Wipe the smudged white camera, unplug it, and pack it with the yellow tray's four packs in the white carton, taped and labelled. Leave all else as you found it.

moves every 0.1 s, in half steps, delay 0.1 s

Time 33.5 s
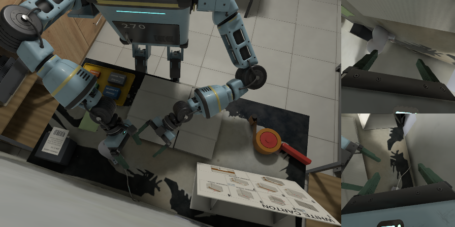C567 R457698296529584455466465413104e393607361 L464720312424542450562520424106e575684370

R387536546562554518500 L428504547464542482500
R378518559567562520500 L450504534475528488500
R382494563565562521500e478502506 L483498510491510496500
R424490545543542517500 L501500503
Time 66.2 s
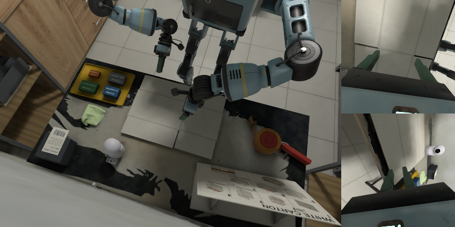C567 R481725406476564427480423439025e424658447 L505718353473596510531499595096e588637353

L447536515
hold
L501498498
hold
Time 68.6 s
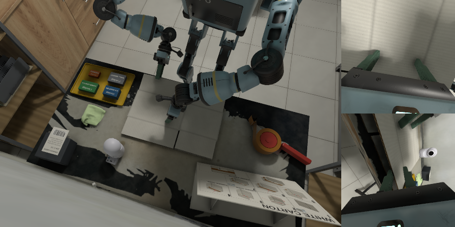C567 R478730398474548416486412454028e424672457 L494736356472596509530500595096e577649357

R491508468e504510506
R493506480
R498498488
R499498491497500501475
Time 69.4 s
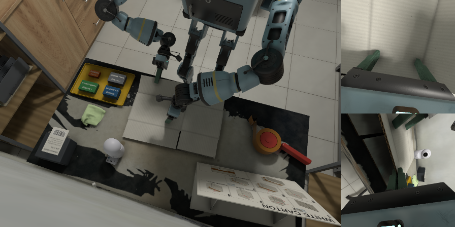C567 R477730393473542414488409460003e425673457 L494736356472596509530500595096e577649357

hold
L516470502496498500500
L532426500492498499500
L547400491485496500500e552412478
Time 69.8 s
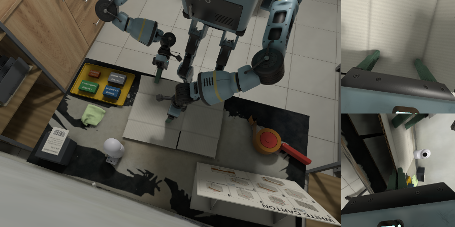C567 R477731393473542413487409460003e425674457 L496731357473596507530501596096e582643355

L564406491481494499500e563410482
L569412489481494499500e569418489
L569414489483494500500e571426496
L571412489483494500500e572430503
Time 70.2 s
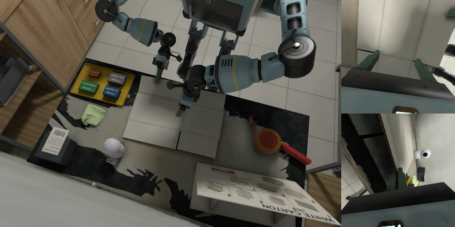C567 R477731393473542413487409460003e425674457 L508713355473596495526512596096e592628353

R500496500 L568412492479494498460e565434509
R496464488506498502500 L542408512468490498460e526430515
R492430476505496504500e490478494 L517406533458486498460e484424519
R492418471506498500500e479446487 L505402543451484498460e453420527
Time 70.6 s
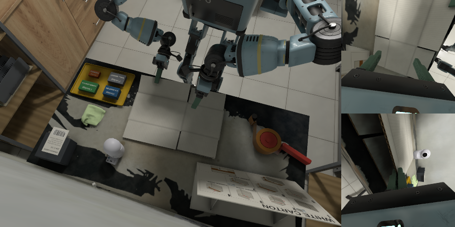C567 R477725391473543414489410458003e423670457 L521691356474593472520533592073e603609356

R491422473510500497500e483434483 L503402546449484497470e437420535
R492422471512500498500e485436483 L503398546449484499500e426416546
R493430474512500498500e486446486 L506412543455486499500e426428550
R491424473512500496500e490440487 L504442527472492500500
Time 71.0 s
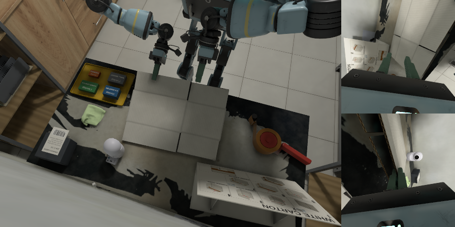C567 R475708385474550417488414451003e419656453 L522670366481576438511565576036e589591365

R491424473517500496500 L501480509489496500500
R494430472519500495500
R495430470522500494500 L501500498
R492432471526500493500
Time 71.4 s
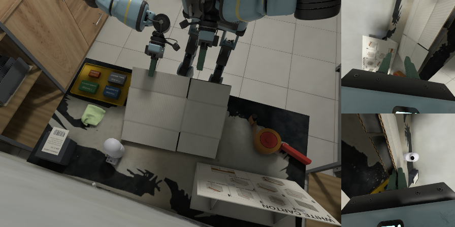C567 R474694380475560424486420441003e418645451 L522665368483570431508571570036e586589366

R494434472529502492500
R496430473517502494500e508440486
R494430476e504450495
R497456486
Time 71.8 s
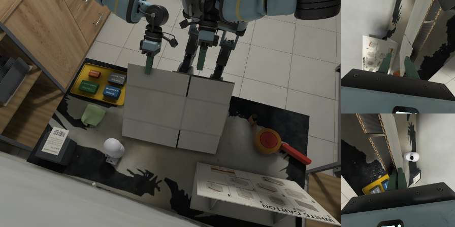C567 R472676373478575437483434427003e419628448 L523665368483570431508571570036e587589366

R500486496496500499500
hold
hold
hold
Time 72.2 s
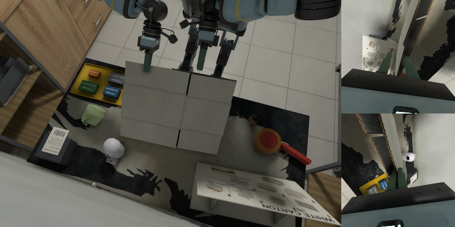C567 R472673371478574436482433428003e419628448 L523665368483570431508571570036e587589366

hold
L497512490524500492500
L494524478544500487500
L493526474539500489500
L496526477524500494500
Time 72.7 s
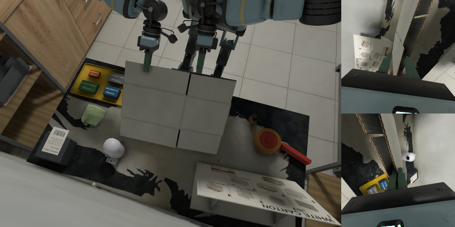C567 R472673372478574436482433428003e419628448 L522667366487581443512558581036e592593363

R499498502 L497524481507502498500
L498524484496500500500
L504524489487496506500e489502500
L512524492478494511500e487502501
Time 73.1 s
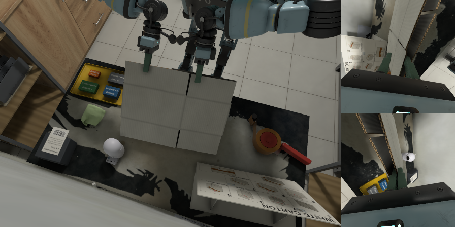C567 R472672372478574436482433428003e419628448 L521673361488586450512552585036e593598361

L518522492474490518500
R500500500 L524522494472486521500
L527518496470486522500
L525518497472486521464
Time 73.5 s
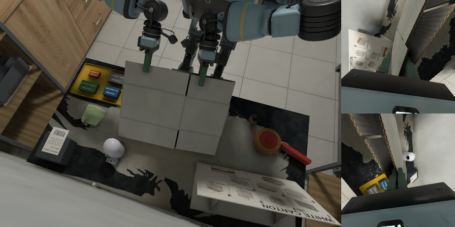C567 R472673372477574437482433428003e419628447 L525678360484574435500566575036e591600360

L515510500481490514500
L506504500
hold
L501502498
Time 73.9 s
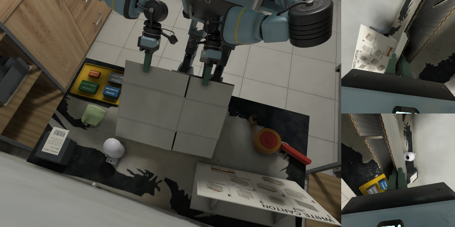C567 R472672371477573436482432429003e419628448 L528680360481563424488575565004e587603359

hold
R502498501 L502494494501496503500
R508472490508498497500 L508474490515482517500
R515444478512498496500 L512450485527466530500e571484496
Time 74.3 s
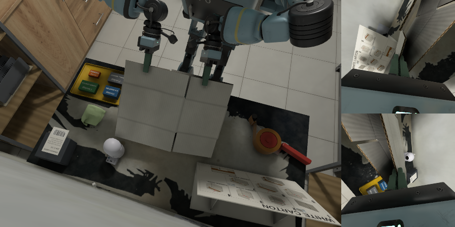C567 R472672371478573436481432429003e419628448 L528680360481564425488574566002e588603359

R523428470514498497500 L514436482533456537500e577480500
R523424470514498497500 L511432483535452537500e574482503
R521432469515498495500 L507434483535448536500
R521446469515498495500 L504446484535446531500
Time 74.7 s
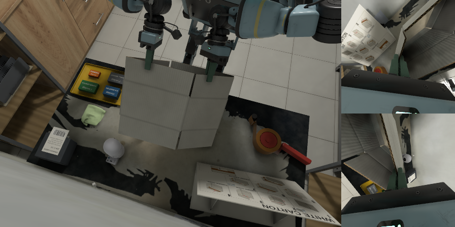C567 R476655364479580444479440423003e427616439 L530666357484578440450546573002e607599359

R523462470515500495500 L501458481534444528500
R523474468514500497500 L497468480533440526500
R523488468514498497500 L496478477534438522500
R521498469516498498500 L495486474533438520500e501504498
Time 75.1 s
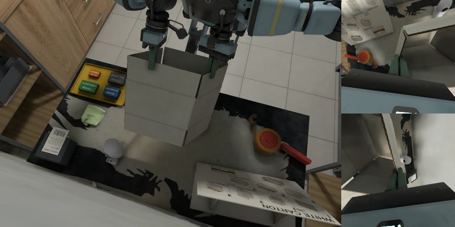C567 R481648356481586452475449418003e435613432 L530658355488590458417515554002e611601359

R521510469516498498500 L493496469531436514500
R521518469514498497500 L492504467530434512500
R521526469514496497500 L491512462529434507500
R523530468516496498500 L492516456530434501500
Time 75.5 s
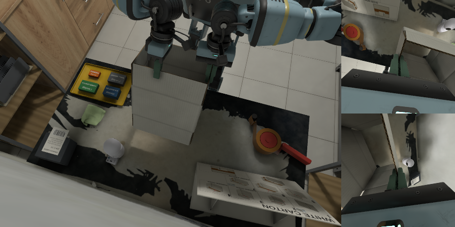C567 R485650350483590461473458414003e442613426 L528657350491596475402496520003e609603358

R525532469513496499500 L491520451531432497500e459512495
R525530469511496500500e547510469 L492522450530436495500
R528520466507494503500e552504471 L504516448523454492500
R532508463503494503500e556500473 L521508448514476493500
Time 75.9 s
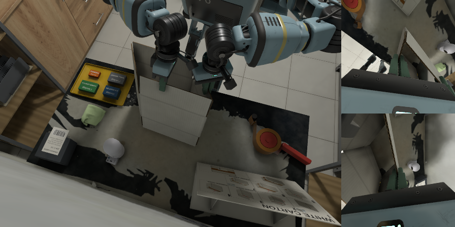C567 R490658342487595472469470410004e452617419 L526661340496600494404495473004e604606356

R536506465e555498475 L543508457507514492500
R535498466496496505500e555498476 L558502463505548493500
R531502469e549502481 L563506467505564493500
R524510473 L559512470505566493500
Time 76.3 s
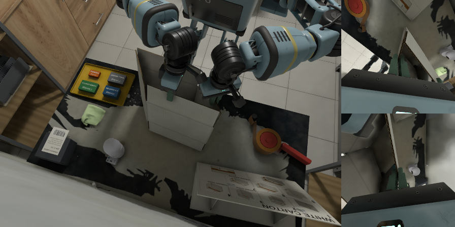C567 R496659334487596476468472409004e465617413 L533662331498600498402497482005e607609356

R513520484 L546524477503560493500
R506530496 L534534485498552493500
R502524501 L522528489495532491500
R500514500
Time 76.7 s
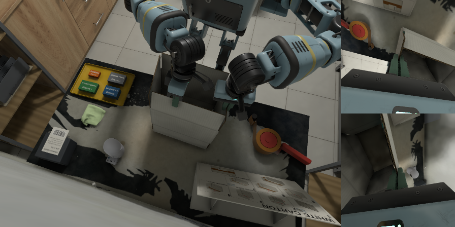C567 R500662330485595473469470410003e470619411 L543664327497600502404496528003e615614355

L509520493
hold
R501510498 L511516494
R501494498 L511500494
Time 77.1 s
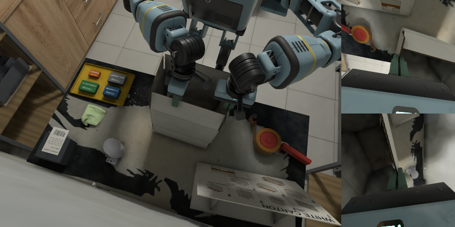C567 R500662330485595473469469410003e470619411 L543664327497600502405497530002e615614355

R501480498 L509482493
R498478499 L507480494
R497490503
R497502503 L503504499
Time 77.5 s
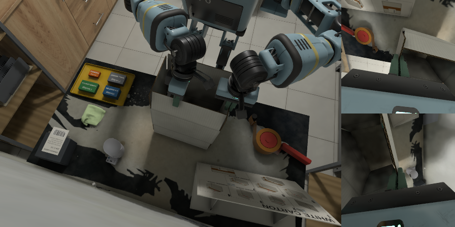C567 R500659330486595473469470410003e470618411 L544662327499600500405499532002e615612355

R497510501 L503514497
R497514501 L504518495
R499514504 L504516495
L503512497
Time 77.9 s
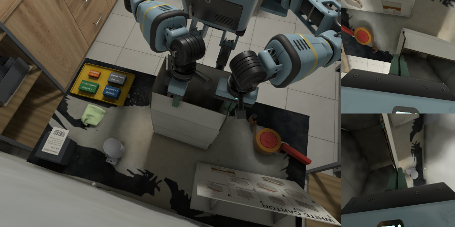C567 R500661330486595473469470410003e470620411 L543663327499600501405499532002e615613355

hold
hold
hold
R497504501503498503519
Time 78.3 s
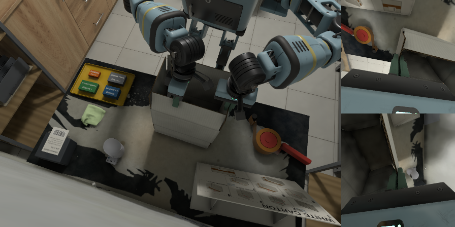C567 R500662330487595473469470410003e469620411 L543664327499600502405499532002e615613355

hold
R498502499
hold
R497498490492500503500
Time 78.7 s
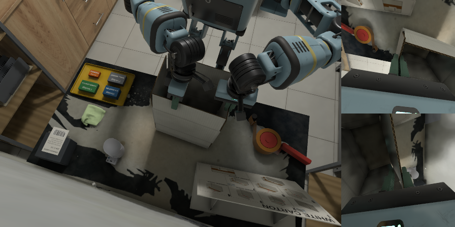C567 R500662330486596474470471409022e470620411 L544664327500600502405499531002e615613355

R492492476477498504500
R489488463469496503500
R488486461466496504500e470494510
R493490469473498502500 L501506496496502500528
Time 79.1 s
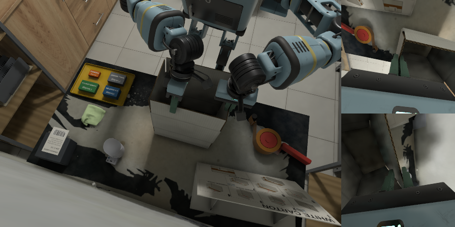C567 R498660324484589458472455415022e466620412 L544664327500600502405499530002e615613355

R499494487487498501500
hold
R500500500500500500500
hold
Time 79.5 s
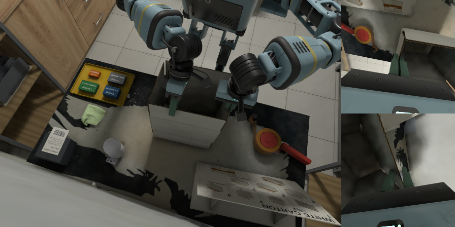C567 R497659322484585449474447419022e463619413 L544665327500600502405499531012e615614355

hold
hold
L499500502498500499500
R503486510500502500500 L500492500
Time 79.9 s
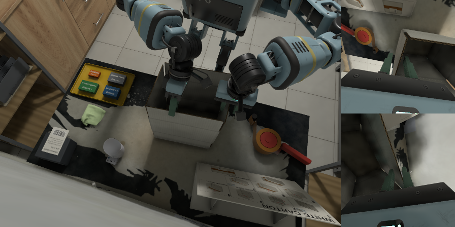C567 R497659322484585449474447419022e463619413 L544665326500600500405500531030e615614355

R506456528501504498500 L498480499
R494446543504518491500 L497470501
R471464547511542478500 L499468502
R455486542516558470500 L500470500e497482503
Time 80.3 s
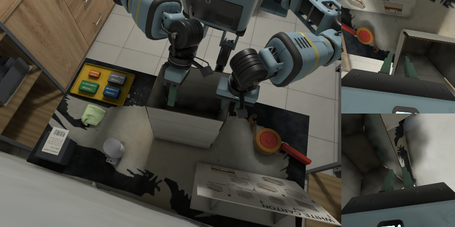C567 R496650329483587453462450422022e461615415 L544660327500600500405500531030e615612355

R449496538517562468500 L499472497
R449500536517564468500 L501470498
R449504538519564469500 L504474500502500501500
R453500537517564468500e471504512 L516476498502500505500
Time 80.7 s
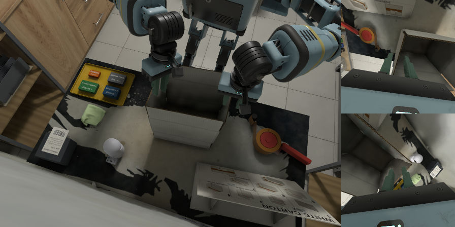C567 R484649338489596475416477450022e454615418 L544653326500600500405500531030e614608356

R454500535517564468500e468504515 L531492493504500512500e543502504
R454504535517562468478e463512518 L543506489505500515500
R456508536517564468500e456520525 L546508488506500517500
R456522541517564468500e448528529 L544516487507500516470
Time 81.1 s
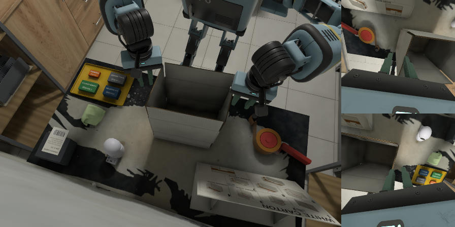C567 R473651346505599489400505496005e446618422 L553653324489599503406489531030e625611358

R458524541517562468500 L544514487507500516500
R485544526512548475500 L514532497504500512500
R535572499506522490500 L467566513
R571570479503504499500 L431568522
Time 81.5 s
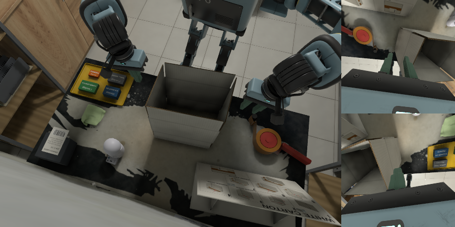C567 R472660351520598493407521530000e438626426 L554661324481598506407480530026e631617358

R583540470 L419540526e445504482
R580522472499500502500 L419522526e443496486
R575532478 L424532528498500499500e441498487
R568554482501500503500 L435552524499500497500e447516488
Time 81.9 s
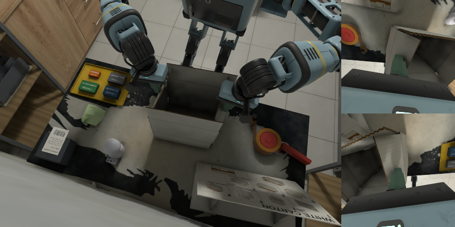C567 R489668345519598494407520531000e449629418 L538669330482598506407481530000e618618355

R552572482501498503500 L448570516e455526489
R532584489502498507500 L469584507498500493500e462526492
R508594497506500517500 L495594502494502483500
R481590503509500525500 L519586497492502476500
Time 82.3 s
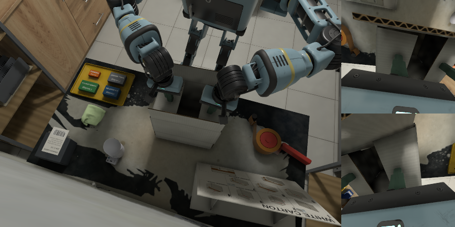C567 R495682344513599495406514531000e454633416 L531682332487599504406487531000e611621353

R467564508509498527500 L533562487491500473500
R461542512508500524500 L540542486492498476500
R463528513507500520500e500498500 L539528488493500480500
R470520510506500513500 L530518488494500487500
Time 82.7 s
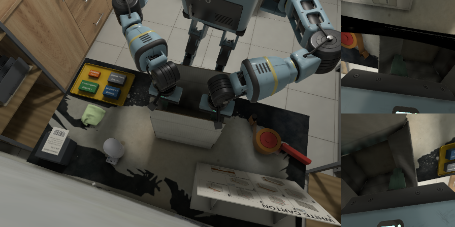C567 R488694346493600502405493531000e459637414 L538694330507600498405508531000e606625352

hold
hold
hold
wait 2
R516482493496500490500 L483482504504500510500
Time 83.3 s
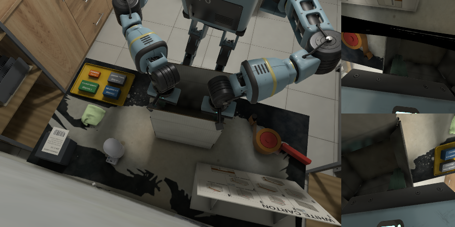C567 R487695346491600503405490531000e459637414 L540695329509599497405510531000e606625352

R553446480487500467500 L444448517511500532500e512486503
R559408480486500460500 L441410520514500540500
R529384492490500470500 L470384512512500530500
R505404498494500483500 L495404502506500517500
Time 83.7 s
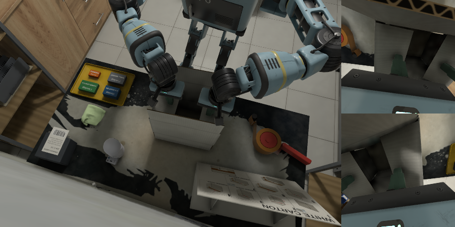C567 R496681343512599496406513531000e457634414 L530681332488599504406487531000e609622353

R498454499 L503454499
hold
hold
L500498500
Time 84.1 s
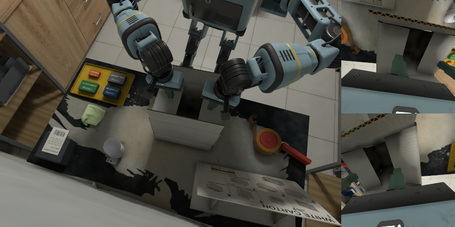C567 R496671343517598494407518531000e455630415 L530672332483598506406482531000e612619354

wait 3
L500500500
hold
hold
L475462486491524507500
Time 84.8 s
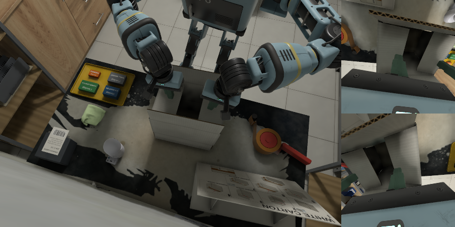C567 R496671343517598494407518531000e455630415 L530671332483598506406482531000e612619354

L453428473480548513500e473470504
L446422468474554516500
R504494501497498501500 L449436465474556518500
R529458509487492510500e500466500 L453448462472556517500
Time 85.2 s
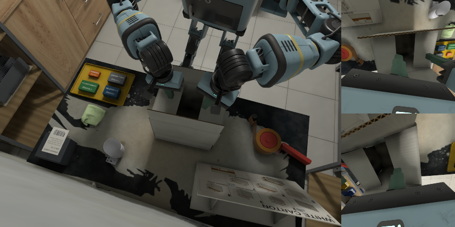C567 R496671343517598494407518531000e455630415 L521657326474596498424481562000e606614354

R555420518476486523500e506440502 L459456458471554514500
R576418530466482527500e503438508 L466468456469554513500
R588442544460478525500 L472486452469554513500
R592474556458474520500 L482512443465554512500
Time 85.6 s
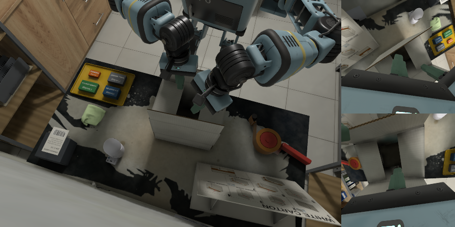C567 R507658347505597478402509519000e455620416 L513649318462592491454490588000e602614354

R591502564458472514500 L490534438464552509500
R582534571463472507500 L502564441470544505500
R569554570470474501500e494518500 L507576449475536503500e511544494
R541540544484484498500 L505552470484522502500
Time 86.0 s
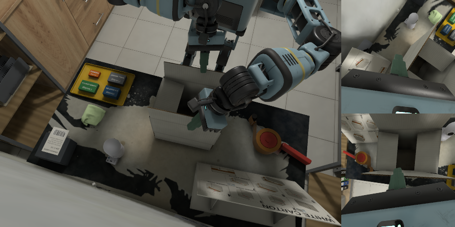C567 R529659363503584446400500495000e454618417 L511659304450585484494514599000e603625352

R514512514 L502516490
hold
R501504498502500501500
hold
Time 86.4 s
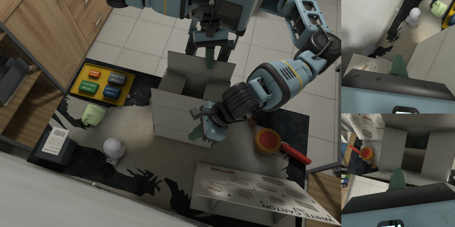C567 R532662367506581442400501491000e454618417 L512663301448584483500519598000e604626352

hold
hold
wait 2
Re499514497
Re500536494
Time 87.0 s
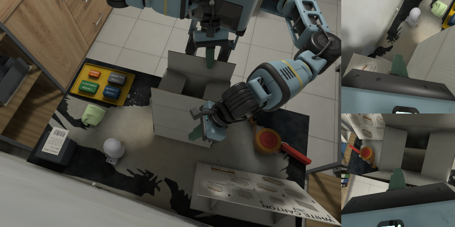C567 R532662367506582442400500490000e454618417 L512663301449584483500519598000e604626352

Re501550492
Re506554491
Re507540494
hold
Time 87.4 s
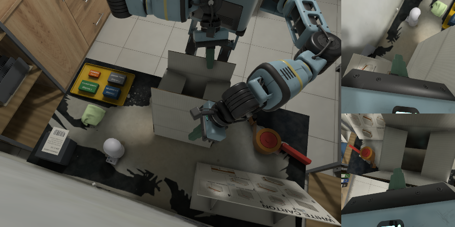C567 R532662367506582443400500490000e454628416 L512663301449584483500519598000e604626352

hold
R494500478 L510498530
R488496459497500501500 L520494559
R483500444485500500500 L525498568
